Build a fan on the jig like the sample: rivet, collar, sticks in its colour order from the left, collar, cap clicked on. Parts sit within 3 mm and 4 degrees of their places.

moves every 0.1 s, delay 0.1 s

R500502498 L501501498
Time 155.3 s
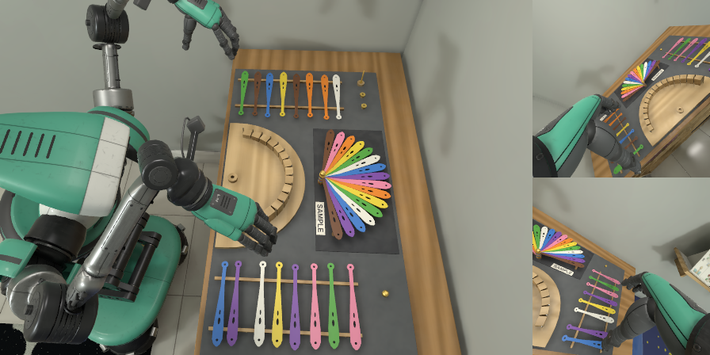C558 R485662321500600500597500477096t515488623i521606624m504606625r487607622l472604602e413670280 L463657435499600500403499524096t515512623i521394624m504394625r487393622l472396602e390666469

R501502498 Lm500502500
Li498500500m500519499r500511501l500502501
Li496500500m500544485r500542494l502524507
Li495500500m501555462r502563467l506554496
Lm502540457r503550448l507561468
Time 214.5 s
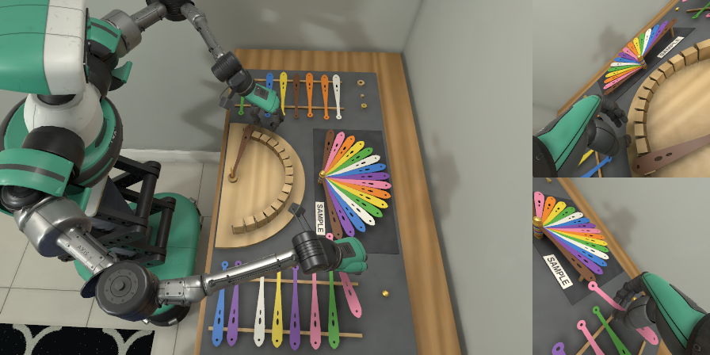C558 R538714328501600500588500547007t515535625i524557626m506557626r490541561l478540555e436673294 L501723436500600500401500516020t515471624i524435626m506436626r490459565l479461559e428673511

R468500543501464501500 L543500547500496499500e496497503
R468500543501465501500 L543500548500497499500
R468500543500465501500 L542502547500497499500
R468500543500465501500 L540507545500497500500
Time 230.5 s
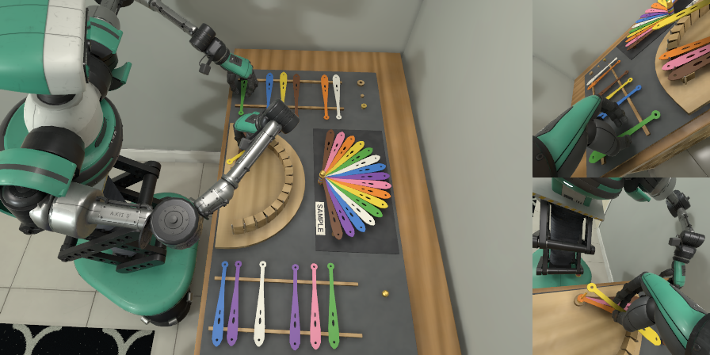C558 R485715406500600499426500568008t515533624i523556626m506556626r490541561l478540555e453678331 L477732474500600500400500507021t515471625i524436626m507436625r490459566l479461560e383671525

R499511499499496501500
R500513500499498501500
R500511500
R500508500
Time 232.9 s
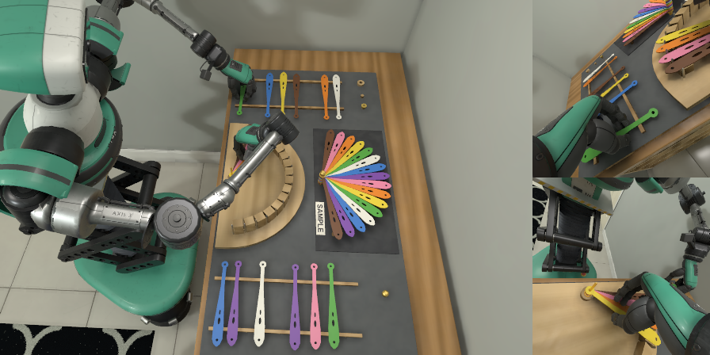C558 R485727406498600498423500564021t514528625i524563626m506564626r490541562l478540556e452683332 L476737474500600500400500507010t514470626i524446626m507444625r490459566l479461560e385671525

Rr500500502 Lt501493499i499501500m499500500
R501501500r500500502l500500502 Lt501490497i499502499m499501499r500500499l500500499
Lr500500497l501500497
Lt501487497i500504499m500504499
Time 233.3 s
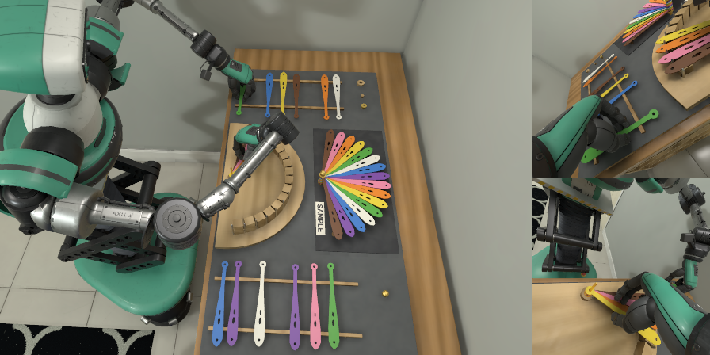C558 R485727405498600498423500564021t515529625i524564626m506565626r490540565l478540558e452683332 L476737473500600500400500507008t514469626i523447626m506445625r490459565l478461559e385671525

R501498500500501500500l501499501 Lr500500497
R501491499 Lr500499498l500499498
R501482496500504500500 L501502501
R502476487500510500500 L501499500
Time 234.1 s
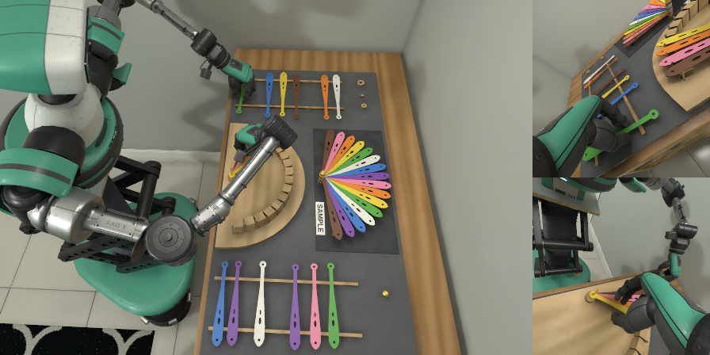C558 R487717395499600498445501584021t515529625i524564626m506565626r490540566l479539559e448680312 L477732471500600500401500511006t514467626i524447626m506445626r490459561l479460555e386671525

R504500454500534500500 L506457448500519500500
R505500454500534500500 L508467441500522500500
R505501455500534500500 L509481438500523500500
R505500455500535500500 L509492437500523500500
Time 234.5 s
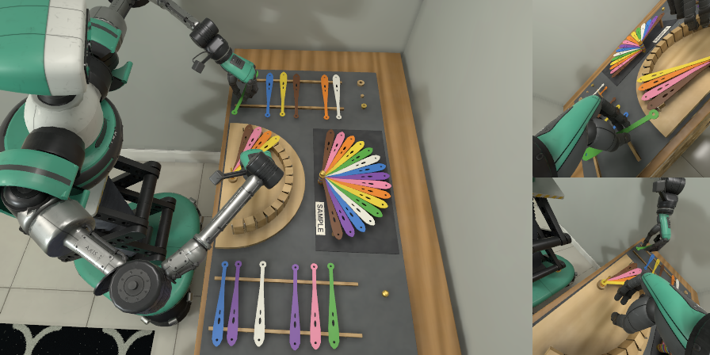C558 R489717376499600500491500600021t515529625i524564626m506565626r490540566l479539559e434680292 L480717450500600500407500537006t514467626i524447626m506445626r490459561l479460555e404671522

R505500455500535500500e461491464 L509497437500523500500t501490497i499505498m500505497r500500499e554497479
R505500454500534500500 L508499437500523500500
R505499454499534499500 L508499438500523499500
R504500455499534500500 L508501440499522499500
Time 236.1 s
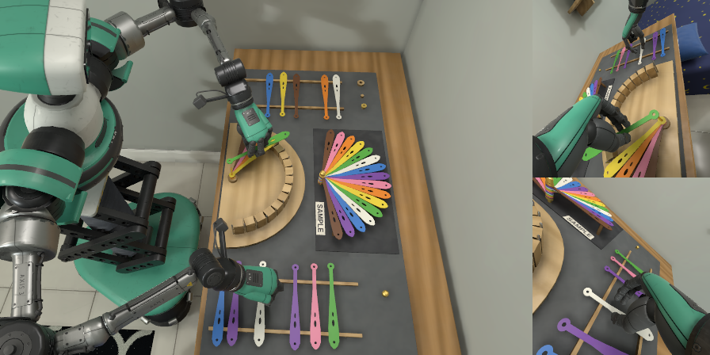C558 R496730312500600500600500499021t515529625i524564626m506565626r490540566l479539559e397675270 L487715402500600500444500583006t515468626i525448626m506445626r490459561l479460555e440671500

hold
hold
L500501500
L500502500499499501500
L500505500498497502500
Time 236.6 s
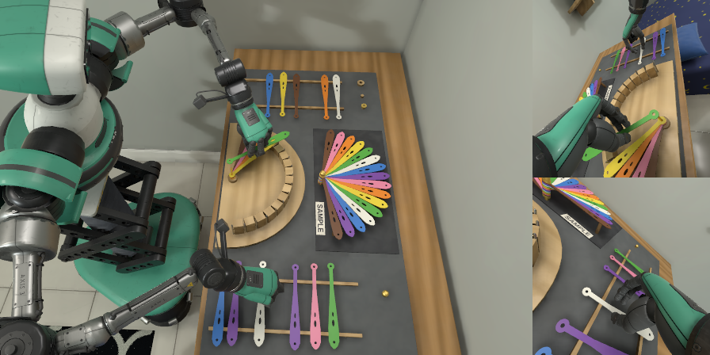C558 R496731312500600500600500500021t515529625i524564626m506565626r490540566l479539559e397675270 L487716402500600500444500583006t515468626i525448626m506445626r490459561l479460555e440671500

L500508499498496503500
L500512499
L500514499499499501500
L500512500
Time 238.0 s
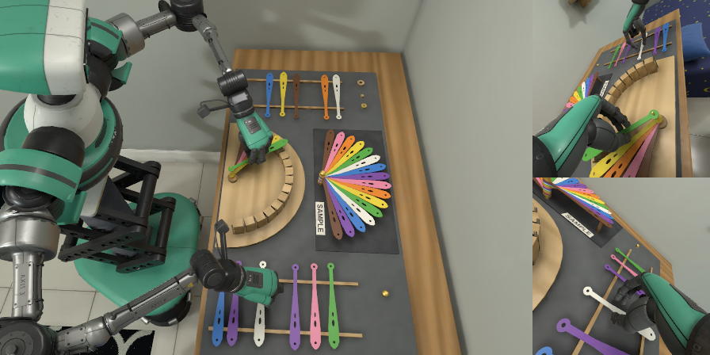C558 R496733312500600500600500500021t515529625i524564626m506565626r490540566l479539559e397676270 L487725402497600498441500581006t515468626i525447626m506445626r490459561l479460555e439675500

R500511499 L499510500t501492498i499503499m500503499
R499508500 Lt500497500i500501500m500501500
R499504500t500504500i500495500m500496500 L500502500t500501500i500499500m500499500
R500502500t500507500i500493500m500494500 Lt500501500i500499500
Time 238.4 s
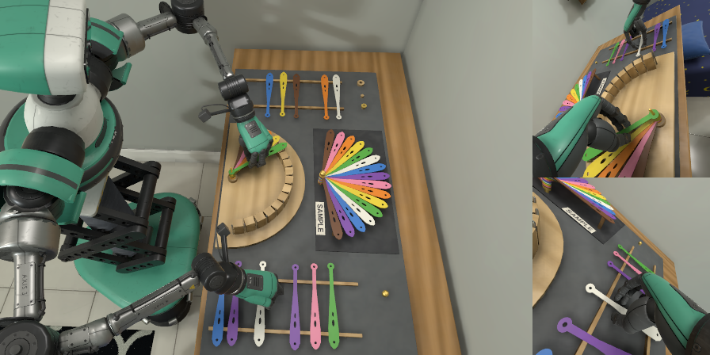C558 R496736312500600500600500500019t515529625i524564626m506564626r490540566l479539559e397676270 L487728402496600498440500580008t514469626i525447626m506444626r490459561l479460555e439676500

Ri500492499 Lt500502499i500498499m500498499
Rt500506500i499491499m500494500 Lt500502500i500497500m500498500
Rt500506500i499491499m500494500 Lt500505500i500493500m500495500r500500501l500500501
Rt500501499i499491499m500499499 Lt500506499i499490500m500493500r500500502l500500502
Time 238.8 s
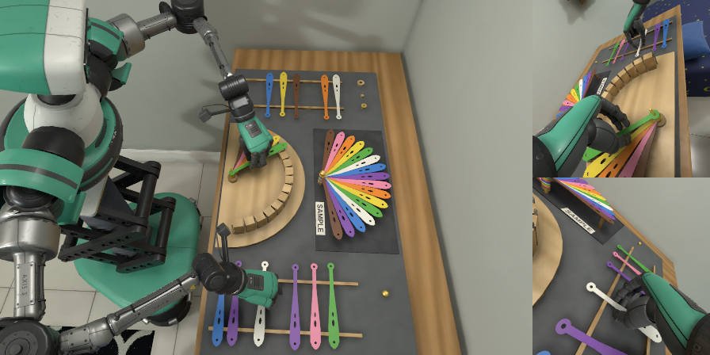C558 R496736312501600500600499500008t515535626i524557627m507558627r490540566l479539559e398677270 L487728402496600498440500580013t515471626i525443626m506441626r490459561l479460555e440676500

Rt500506498i499496498m500497498
Rt501507497m500496498r500501498l500500498 Lt501499499i499496500r500500502l500500502
Rt501508498r500500497 Lt500496500r500500502
R498502500r500500497l500500497 Lt500496500r500500502
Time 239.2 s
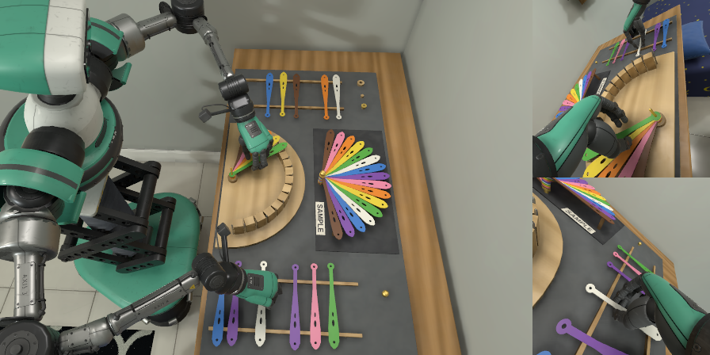C558 R496736312501600500600499500007t515535625i524558626m507558626r490540564l479539558e398677270 L487728402496600498440500580022t515473625i524435626m506436626r490459564l478460558e439676500

R498502500r500500497 L500497500l500501501
L500490504500499500500r500501501
L501484510500497500500r500501501e494490507
R498498500r500501499l500501499 L504486524500492499500l501500501
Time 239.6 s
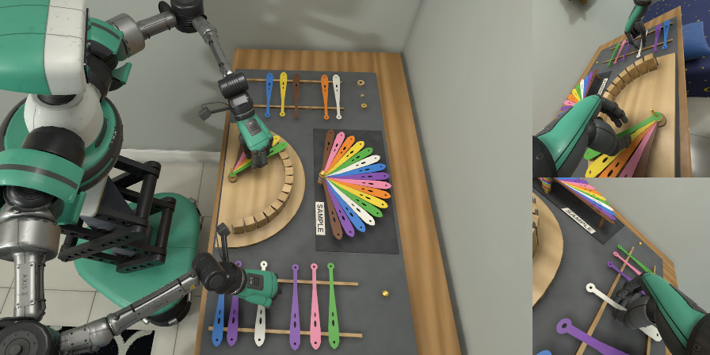C558 R496736312501600500600499500007t515535625i524557626m507558626r490540561l478539556e398677270 L487725404496600497439500579020t515471625i524435626m506436626r490460565l478461559e438675501

R498492502500499501500 L506491538500486499500r500500501
R499477509500494500500 L508496552501481499500
R499463519500488500500 L510498560501479499500
R497456532500479500500 L511500563501478500500
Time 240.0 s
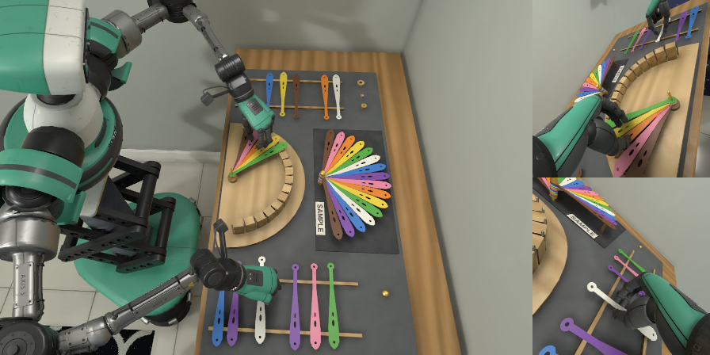C558 R495728316500600500600500508007t515535625i524557626m507558626r490541561l478540555e398675270 L490722423498600497422501562020t515471625i524435626m506436626r490460566l479461560e427673512

R496458543500472500500e514492503 L510500563501478500500
R496469549500468500500 L511500562501478500500
R497481551500466500500 L511501562502478499500
R496492553500465501500 L511505562502478500500
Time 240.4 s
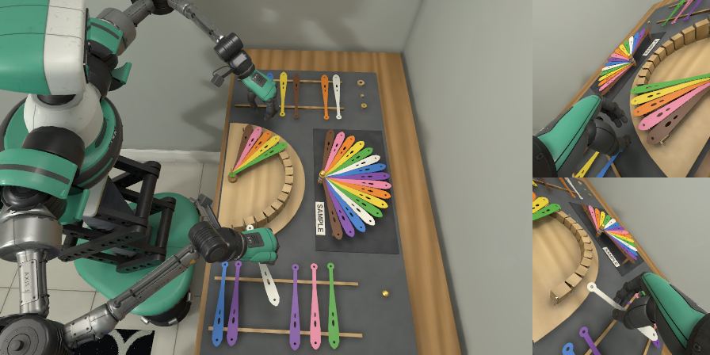C558 R494715334501600500588500548007t515535625i524557626m507558626r490541561l478540555e405673272 L495723448500600498406500535020t515471625i524435626m506436626r490460566l479461560e413673519

R496498553500465501500 L510510559502478500500
R496500552501466501500 L508518550501482500500
R496500552501466500500 L506523537501487499500
R496500552501465500500e538505525 L504519522501492500500
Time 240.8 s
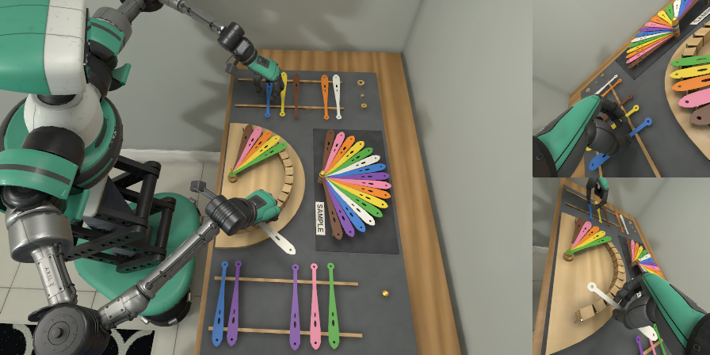C558 R492714356500600500555501584007t515535625i524557626m507558626r490541561l478540555e419676279 L498729469500600499401500510020t515471625i524435626m506436626r490460566l479461560e405673522

R496500552501465500500e539504529 L502510509
R496500552501466500500
R496500552500466500500
R496499552500466500500
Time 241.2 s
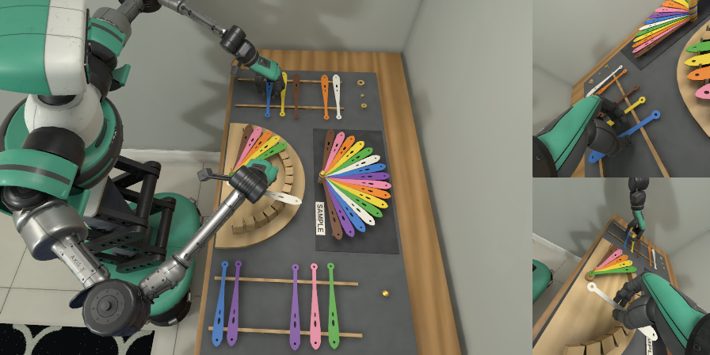C558 R491715378500600500509500600007t515535625i524557626m507558626r490541561l478540555e436678293 L499732471500600500400500507020t515471625i524435626m506436626r490460566l479461560e405674522

R496499551501466500500
R496500547501469500500e529500549
R497500540500474499500
R498499526500483499500
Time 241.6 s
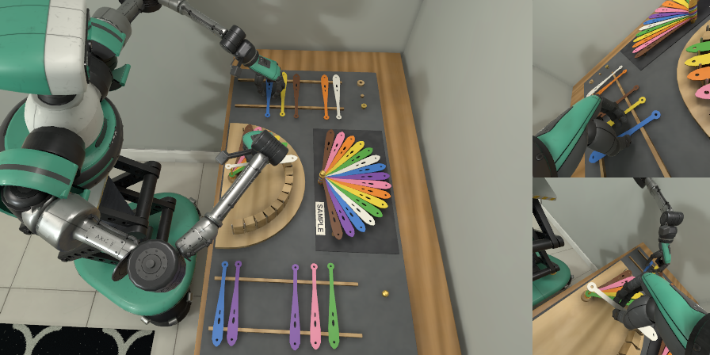C558 R489714397500600500466500594007t515535625i524557626m507558626r490541561l478540555e448679313 L499732471500600500400500507020t515471625i524435626m506436626r490460566l479461560e405674522

R498500514500491500500
R500500504500496500500
R500500501
hold
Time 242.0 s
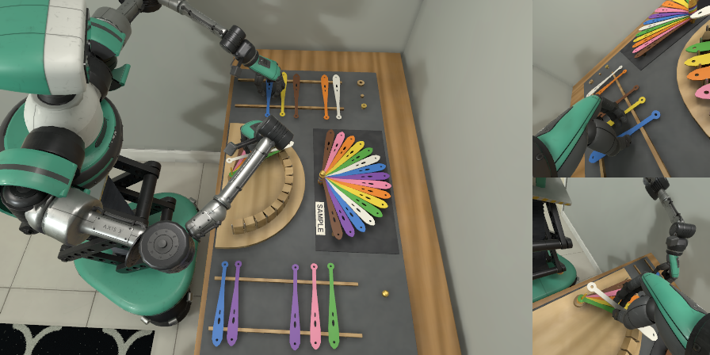C558 R489715401500600500457500590007t515535625i524557626m507558626r490541561l478540555e450679318 L499732471500600500400500507020t515471625i524435626m506436626r490460566l479461560e405674522

hold
R500500499
R500502499501500499500
R500505498501499497500
R501509498502499497500
R500512499501499498500
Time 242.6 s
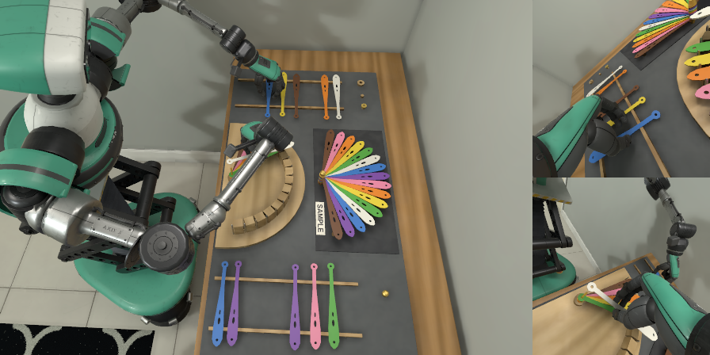C558 R489716400503600501457500590007t515535625i524557626m507558626r490541561l478540555e449680316 L499732471500600500400500507020t515471625i524435626m506436626r490460566l479461560e405674522

R500513499
R500510500
R500507500
R500504500
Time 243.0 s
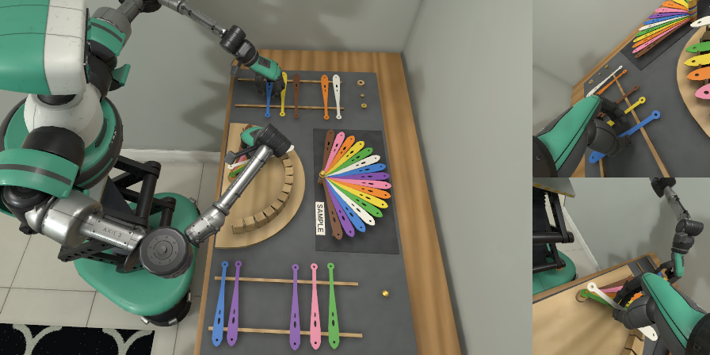C558 R489721400503600501456500590007t515535625i524557626m507558626r490541561l478540555e449682316 L499732471500600500400500507020t515471625i524435626m506436626r490460566l479461560e405674522

hold
hold
hold
R499500500 L500501500
R499502500 L499502500
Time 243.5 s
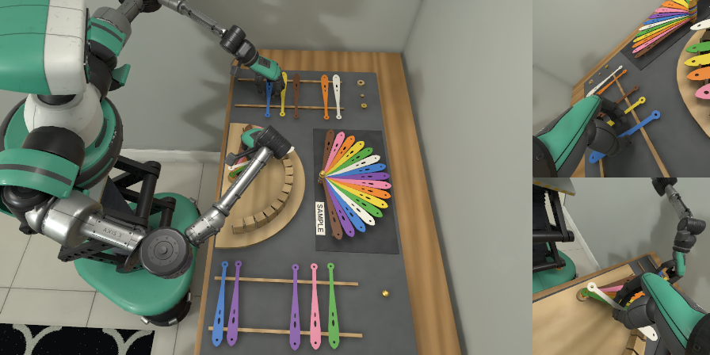C558 R489722400504600501456500590007t515535625i524557626m507558626r490541561l478540555e449683316 L499732471500600500400500507020t515471625i524435626m506436626r490460566l479461560e405674522

R499507500 L499506500
R500510500 L499509500
R500510500 L500512500
R500508500t500505499i500498500 L500511499
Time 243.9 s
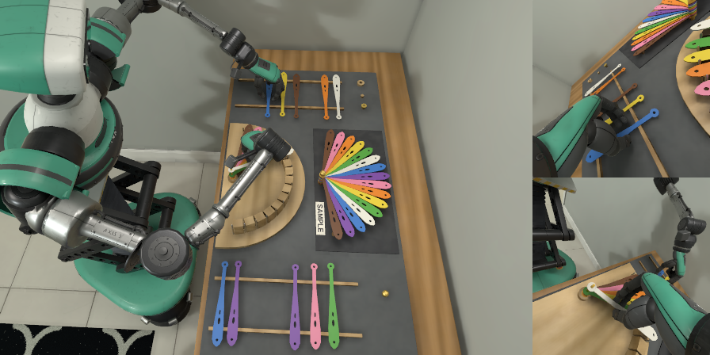C558 R489725400503600501456500590007t515535625i524557626m507558626r490541561l478540555e448684316 L498735471500600500400500507020t515471625i524435626m506436626r490460566l479461560e405674522

R500505500t500502500i500499500m500499500 L500508499
Rt500499500i500501500m500501500 L500504499t500496500i500504500m500503500
Rm500502500 L500502500t500494500i500506500m500506500
Rt500498500i500502500m500502500 Lt500493500i500506500
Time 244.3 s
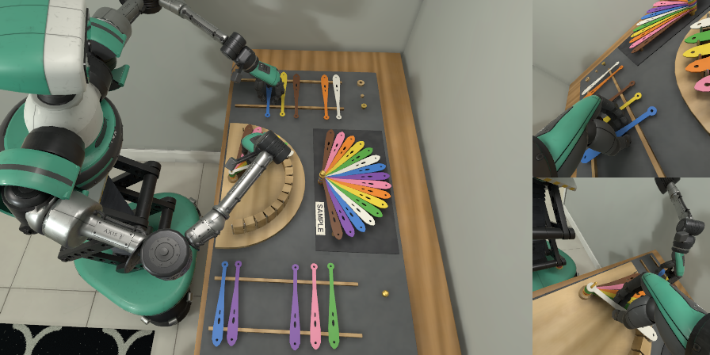C558 R489726400504600501456500590010t515534625i524558626m507559626r490541561l478540555e448685316 L498737471500600500400500507016t515470625i524439626m506439626r490460566l479461560e405675522

Rt500498500i500503500m500503500 Lt500492499i500507499m500506499
Rt500495500i500506500m500505500r500500501l500500501 Lt500491499i500507500m500506500
Rt500496499m500505499r500500502l500499502 Lt500490499i500506500m500505500
Ri500505499m499503499r500499503l501499503 Lt501495499i500503500m500501500
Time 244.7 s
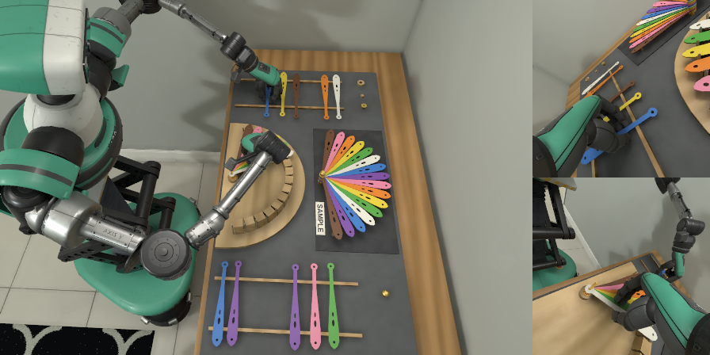C558 R489726400504600501456500590019t515530625i524563626m507564626r490541562l478540556e448685316 L498737471500600500400500507008t514468626i524446626m507445626r490460566l479461560e405675522

Ri500502499r500499503l501499503 Lt501491497i499502498m500502498r500500499l500500499
Rr500500502 Lr500500497l500500497
R500499500i500499500r500500502 Li499501499
R500496500t500501500 Lr500500497l500500497
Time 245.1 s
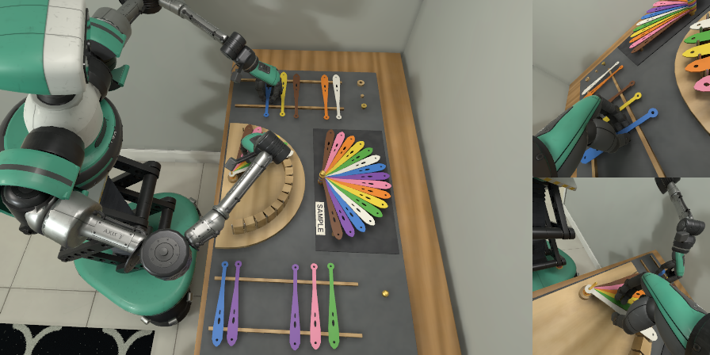C558 R489726400504600501456500590021t515529624i524565625m506565625r490540565l479539559e448685316 L498737471500600500400500507007t515468625i524445625m507444625r490460564l479461557e405675522

R501487496500502500500m500499500
R503480491500506500500e497488488 L500501500
R507480478500515500500 L500498500i500503499m499502499r500499498l500499499
R510485466500523500500 L500492500
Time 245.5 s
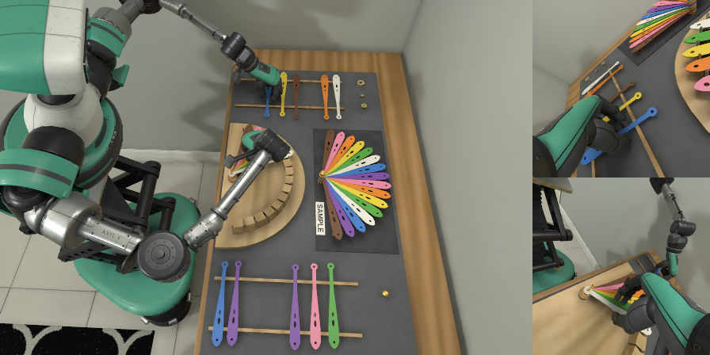C558 R490720396504600501465500594019t515530624i524564625m506564625r490540566l479539559e447681311 L498737471500600500400500507007t515467625i524445626m507444625r490460562l478460555e405675522

R514492455500529500500 L500478497500502499500e499491501
R515497449500532501500 L498464491500504499500e498489501
R515500447500534501500 L497455478500510500500e504492499
R515500447500534501500 L494457463500518501500
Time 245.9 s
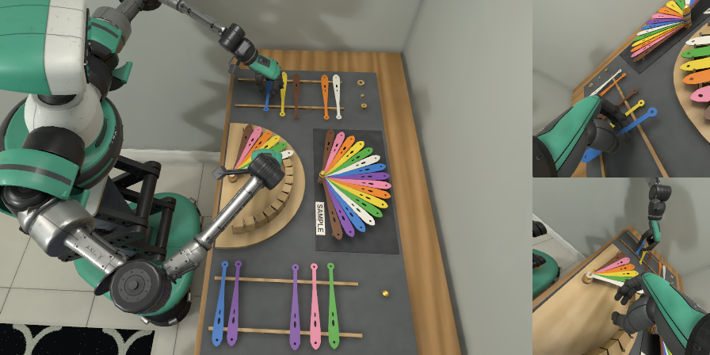C558 R497718376503600500508500600019t515530624i524564625m506564625r490540566l479539559e437679294 L498725467500600500401501514007t515467625i524445626m506444625r490459561l478460555e405672522

R515500448500534500500 L493468449500525500500
R516500447500534500500 L493481441500529500500
R516500447500535501500e473491477 L492491437500531500500
R517500447500535501500 L492497437500531500500
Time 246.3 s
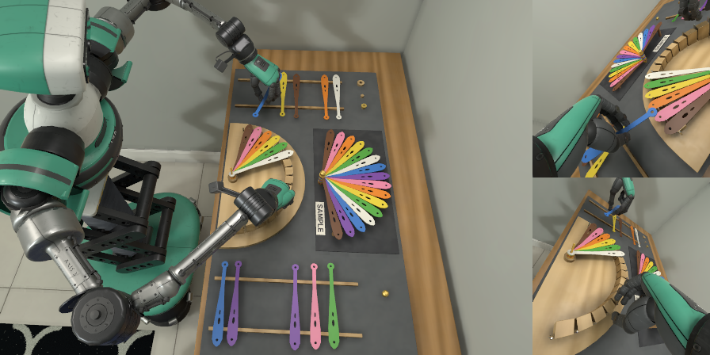C558 R503718354502600499554500584019t515530624i524564625m506564625r490540566l479539559e425677283 L495716445500600500414500550007t515467625i524445626m506444625r490459561l478460555e415671518

R516499448500534500500 L492499437500531500500
R516500448500534500500 L492501437500531500500e540500474
R516501447500534500500 L492500437500531500500e540499471
R517504447500535500500 L492500438500531500500e539501467
